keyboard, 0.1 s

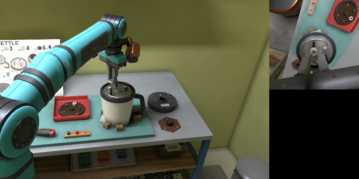R -56 552 928, 0 100 0, -73 0 69, 18. Base. Camera 811, 4 54 84, 100 -7 0

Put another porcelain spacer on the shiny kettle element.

> f8 x5
